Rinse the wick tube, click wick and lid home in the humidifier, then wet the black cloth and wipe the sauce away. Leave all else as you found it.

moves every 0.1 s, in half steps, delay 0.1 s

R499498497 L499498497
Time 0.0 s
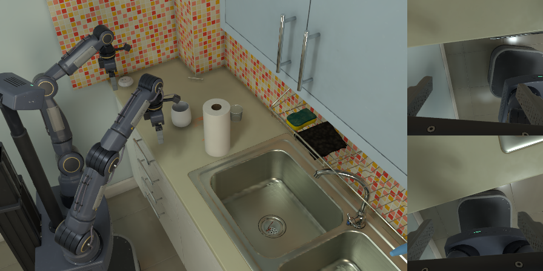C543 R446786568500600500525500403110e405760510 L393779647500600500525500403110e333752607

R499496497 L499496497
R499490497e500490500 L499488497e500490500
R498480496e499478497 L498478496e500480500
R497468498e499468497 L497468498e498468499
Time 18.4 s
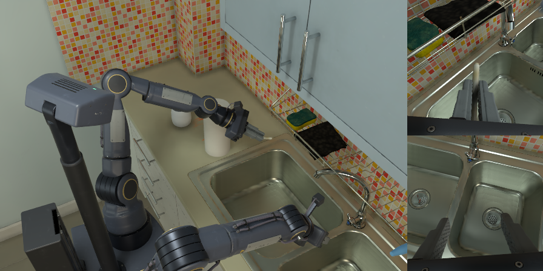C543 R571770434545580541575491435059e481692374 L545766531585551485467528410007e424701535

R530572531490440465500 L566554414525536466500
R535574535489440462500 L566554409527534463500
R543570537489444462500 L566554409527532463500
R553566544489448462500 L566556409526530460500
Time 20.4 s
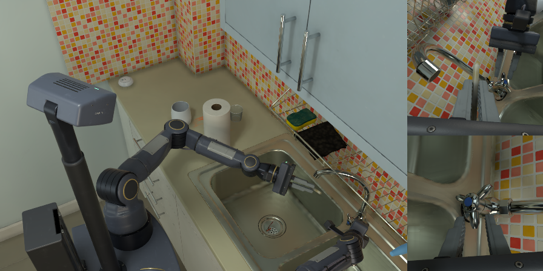C543 R623823477539554575542417537026e538770389 L585793496590509456468581451007e464779558

hold
hold
R498496499497500498500
R498494499486500493500
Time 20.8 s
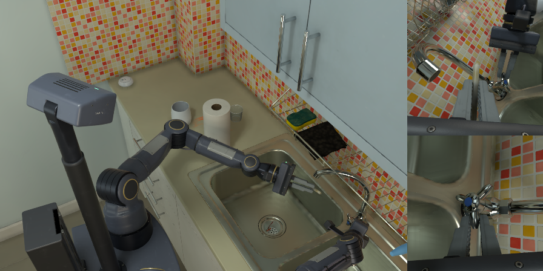C543 R623823477539554574542417537012e538770389 L585793496590509456468581451007e464779558

R497492501474500485500
R496490502461500479500
R496488502451500476500
R495488504446498472500
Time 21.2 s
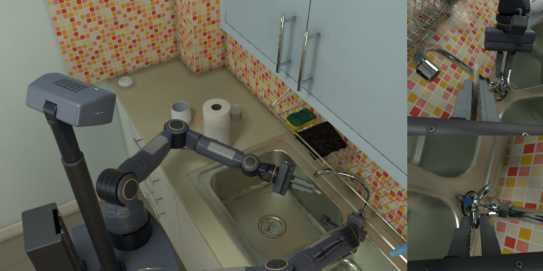C543 R623821477547564561534423555011e537760393 L585793496590509456468581451007e464779558

R494488506448498473500
R496490507457498479500
R497492505466498483500
R496494502480498490500
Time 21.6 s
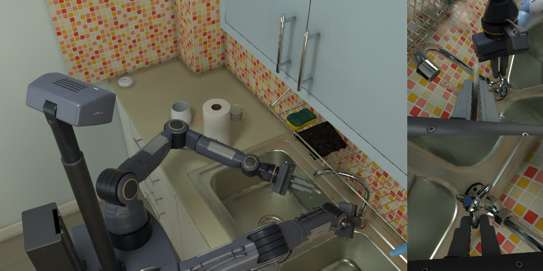C543 R623819478559572536522442579012e532744411 L585793496590509456468581451007e464779558

hold
hold
hold
hold
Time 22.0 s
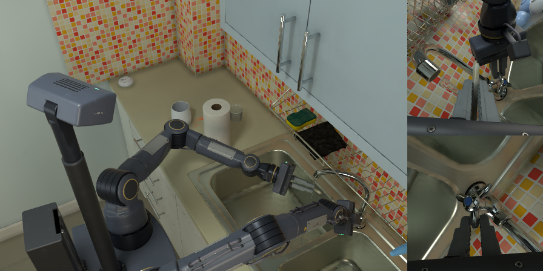C543 R622819478561572533520446582012e530742416 L585793496590509456468581451007e464779558

hold
hold
L497498501
L495500504
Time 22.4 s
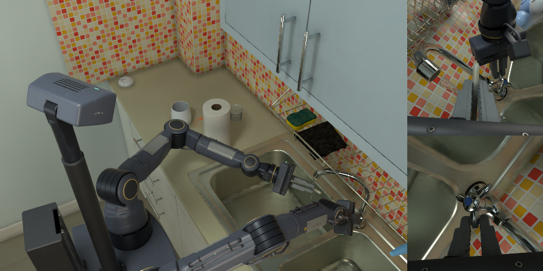C543 R622819478561572533520446582012e530742416 L585793496590509456468581451007e464779558

L492502509
L490506515
L488506518
L487506520
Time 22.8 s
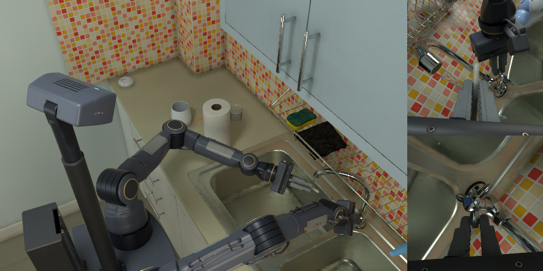C543 R622819478561572533520446582012e530742416 L584794499590509457468581451007e462780559

L488506518
L489506517
L490506515
L492504512
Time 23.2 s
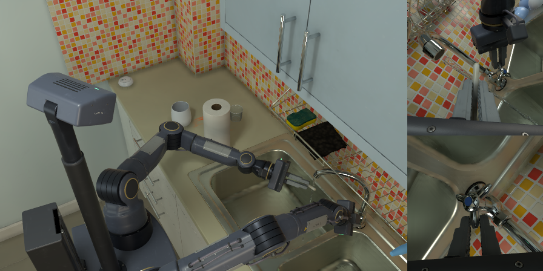C543 R622819478561572533520446582012e530742416 L582796503590509456468581451007e458783561

L495502508
L498500503
L499498502
L499498502
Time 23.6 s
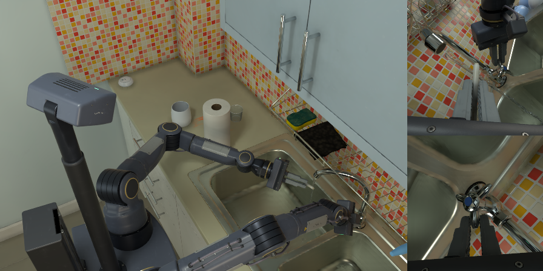C543 R622819478561572533520446582012e530742416 L581797504590509456468581451007e457785561

hold
L497500501
L497500501
hold
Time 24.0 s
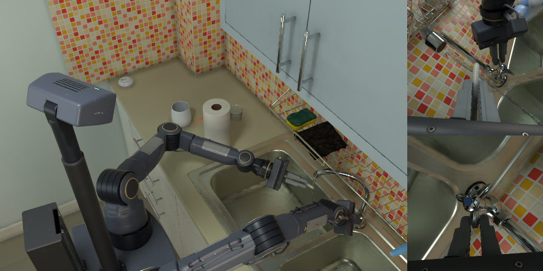C543 R622819478561572533520446582012e530742416 L581797505590509456468581451007e457785561

L497498501
hold
L498496496
hold
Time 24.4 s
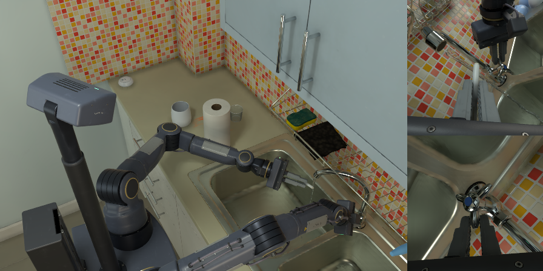C543 R622819478561572533520446582012e530742416 L581797505590509456468581451007e456786561

L497498493
hold
L499496494
L499496494
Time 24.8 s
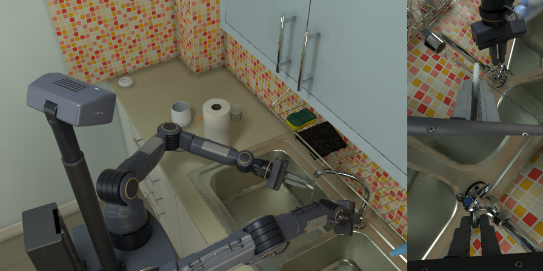C543 R622819478561572533520446582012e530742416 L581797504590509457468581451007e457785561

hold
L496498495
hold
hold
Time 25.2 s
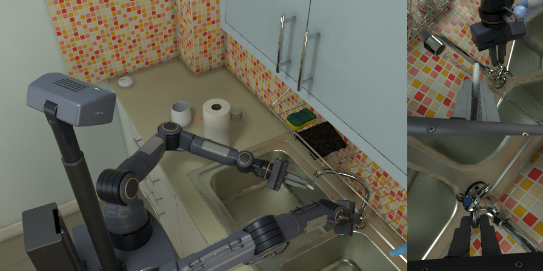C543 R622819478561572533520446582012e530742416 L581796504590509456468581451007e457785561

hold
hold
hold
hold
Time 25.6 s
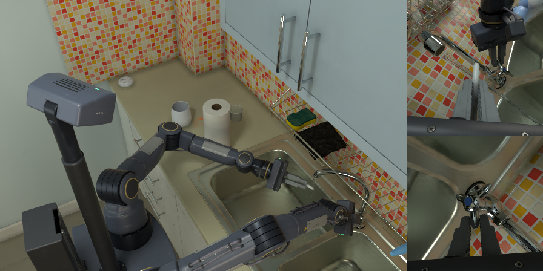C543 R622819478561572533520446582012e530742416 L581796504590509456468581451007e457784561

hold
L498498499
hold
hold
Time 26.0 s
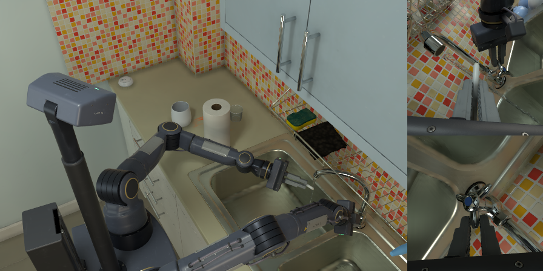C543 R622819478561572533520446582012e530742416 L581796504590509456468581451007e457784561

R498502499511500505500
R498504499521500511500
R499508497536500518500
R499510497545500522500
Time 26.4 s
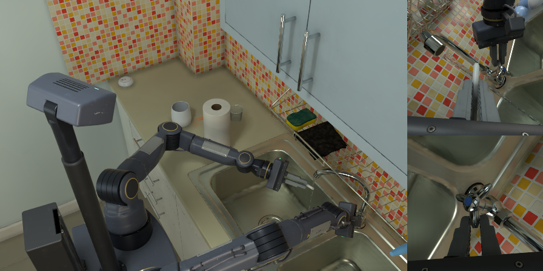C543 R623819478557572540523439576012e532744412 L581796504590509456468581451007e457784561

R499510497549500524500
R498510499547502523500
R498510499549502524500
R497510501547502523500
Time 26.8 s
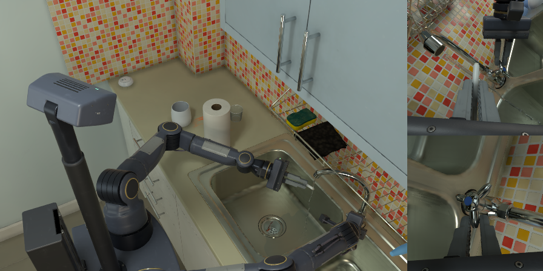C543 R623821477545562564535422552012e537758395 L581796504590509456468581451007e457784561

R497506501536500518500
R497504501521500511500
hold
R497500501505502503514
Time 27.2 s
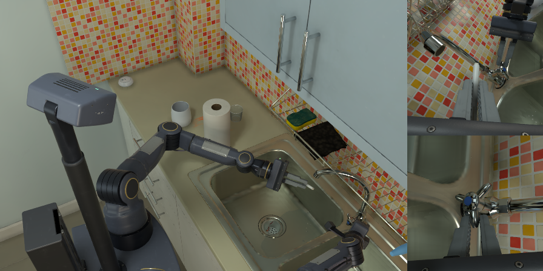C543 R623822477539552576543417535012e538772388 L581796504590509457468581451007e457784561

hold
hold
hold
hold
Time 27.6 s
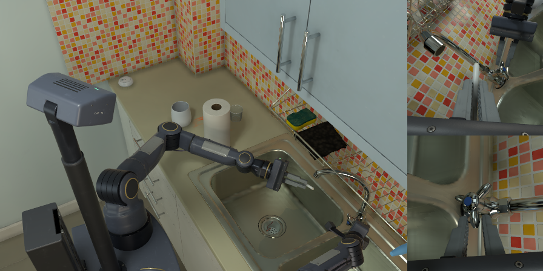C543 R623823477539551577544417534024e538772388 L581796504590509456468581451007e457785561

hold
R498496496 L496498499
R492490487498500499500 L477498502
R485480476 L455496507
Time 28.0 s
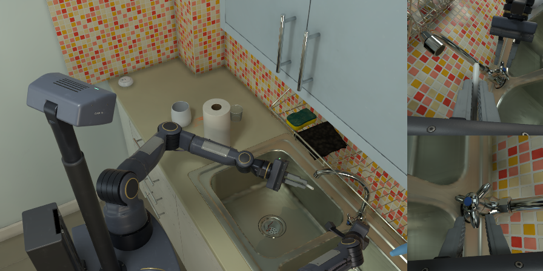C543 R623823477539551577544417533026e538772388 L580796504590509456468581451007e457784561

R468464465499502502500 L426490519498500503500
R450452467501506510500 L409480526494502506500
R429444487508512524500 L404462540489502510500
R410444513515516539500 L413444549485502516500
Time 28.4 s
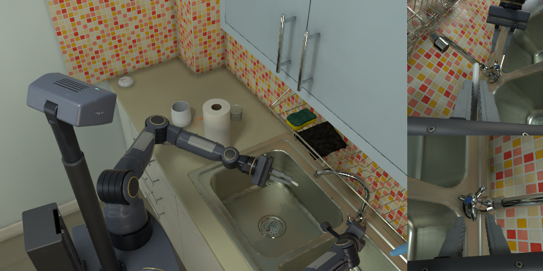C543 R615815471539553575549419532026e536763378 L565794508589510456466579449007e445780567

R399444530519518548500 L419434555481502521500
R397442533519520551500 L419432555480502520500e408412509
R397442533519520551500 L419432555480502520500e410418499
R397442533518520553500 L421428556480502520500
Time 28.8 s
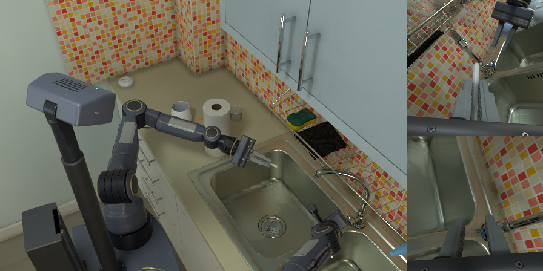C543 R595804477532554578576437513026e532744374 L548781519587517454455566440007e425764571

R394442534517520554500 L419428555480502523500
R396442535516522553500 L419428555479502522500
R398442536516522553500 L419430555479500522500
R402442537514522552500 L421430556481500521500
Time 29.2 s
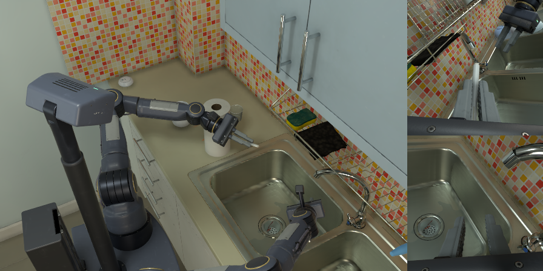C543 R574792484523555580595470493026e525728376 L532767531584524450446549432007e407748568

R406440539514522555500 L425430553482500520500
R408438545513522556500 L429436547482500520500
R415438550512522558500 L447452534486500515500
R422436554512522558500 L467468521492500509500
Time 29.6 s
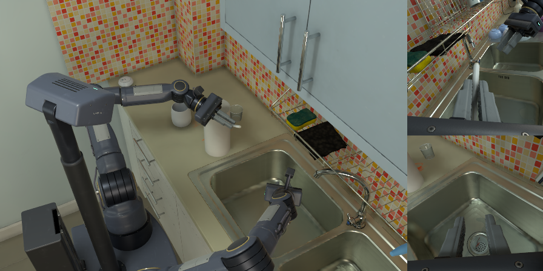C543 R555780493515554583596510476026e516714380 L517755542580530448440532426007e393735560

R429434558511522560500 L485482509
R431432562509524563500
R434432564506524564500
R433430566506524564500
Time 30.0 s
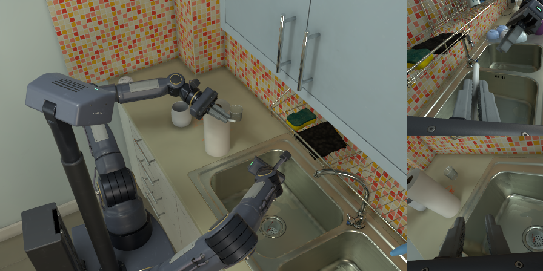C543 R540766506506553585577551463026e507705390 L514752544579530447440528426007e391733557

R435430567506524564500
R436430566505524565500 L499498497
R440434563505522563500
R444440557502520556500
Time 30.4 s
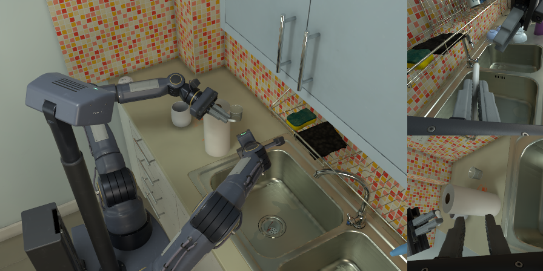C543 R527752521496550586539580455026e499699400 L514752544579530447440528426007e391733558

R459454540500514543500
R472468525500510529500
R487486508501504513500
R494494501
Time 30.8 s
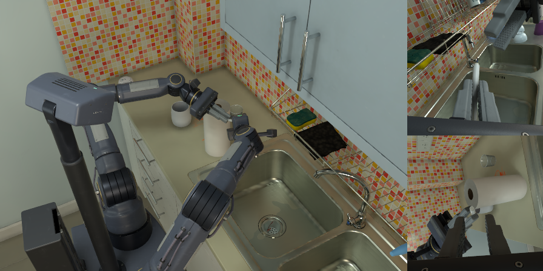C543 R520744529491548587511587453026e494697407 L514752544579530447440528426007e391733558

R499498497
R499498497500500500500
hold
hold
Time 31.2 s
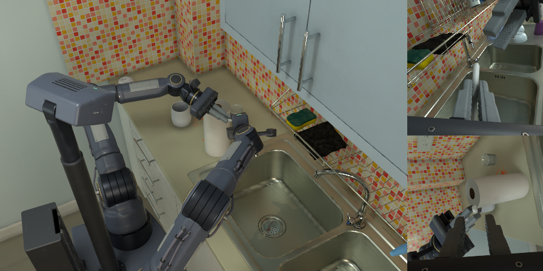C543 R519744529491548587511588453026e494697408 L514752544579530447440528426007e391733558

hold
hold
hold
R499498494
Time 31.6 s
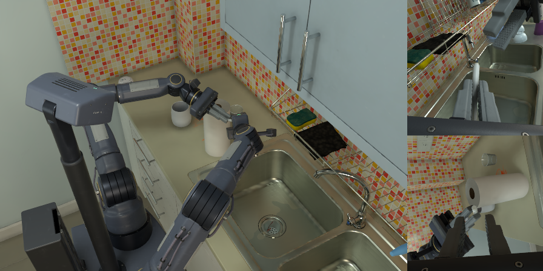C543 R519744529491548587511588453026e494697408 L514752544579530447440528426007e391733558

L499496494
hold
hold
hold
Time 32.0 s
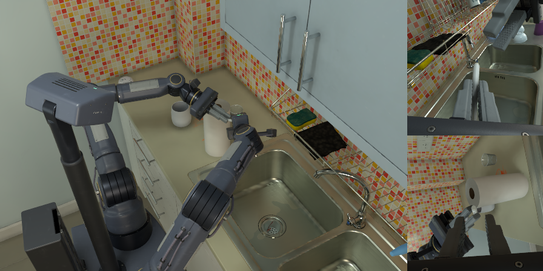C543 R520744529491548587511588453026e494697408 L514751544579530447440528426007e391733557

B500503501
B500511502
B500523505
B500536508
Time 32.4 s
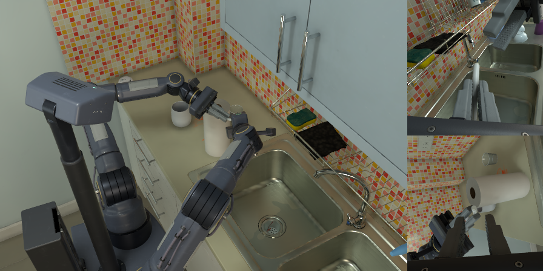C543 R519744531490548587511588453026e493697409 L513751546580530448440529425007e390733559

B499546510
B499554511
B499561513
L499498497 B499567514
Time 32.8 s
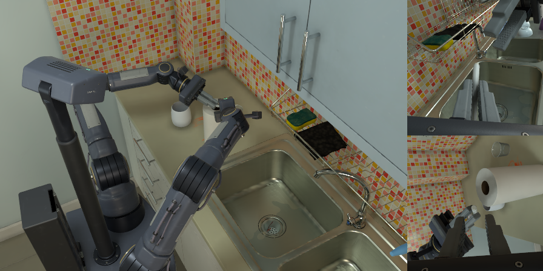C543 R508744553488548587512588453026e487697428 L502751568581530450442529424007e381733575

B499567514
B499567515
B498564514
L499498494 B498558512
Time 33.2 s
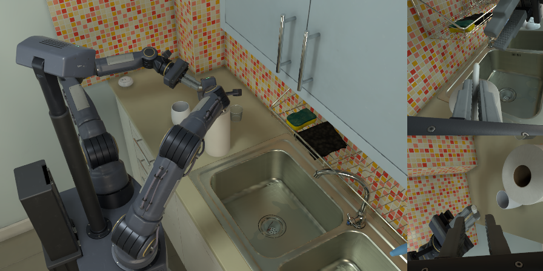C543 R493744583484548586514587454026e477697457 L486752598583530453445528421007e365733599

B499550511
B500540509
B500528506
B500515503
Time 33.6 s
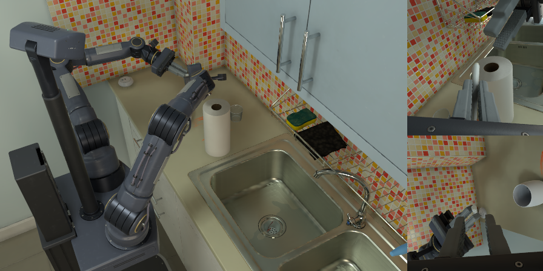C543 R481744603482548586516587454026e469697478 L474752618584530456448528420007e352732617

hold
hold
hold
hold
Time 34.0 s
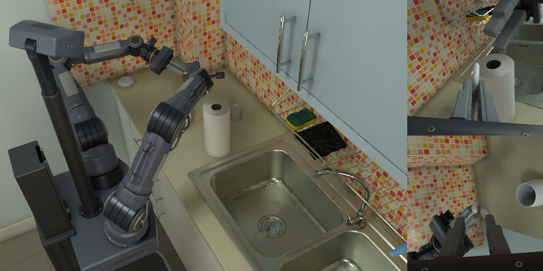C543 R480744604481548586516588454026e467697481 L473751619585530456448529420007e349732620

hold
hold
hold
R498502503500500500496
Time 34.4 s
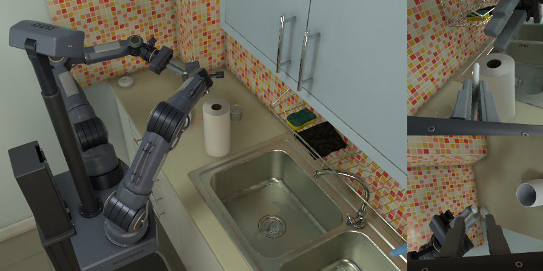C543 R480744605481548586516587454026e467697482 L473752620585530456448528419007e349733620

R494506513
R493514526
R493518533
R493518536503500499500
